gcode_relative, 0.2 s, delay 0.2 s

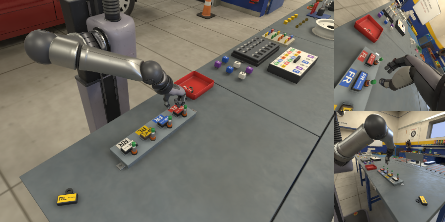R 451 -56 973, 0 0 -100, 30 95 0, 25, tips 13 21 104, 20 59 105, 5 59 106, -9 34 55. Base. Camera 852 -548 1524, -49 55 -68, 72 69 4

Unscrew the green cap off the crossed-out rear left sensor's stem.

G91 G1 X-0.7 Y-32.6 Z-9.3 A0.3 B-0.1 C-6.0 S25.5
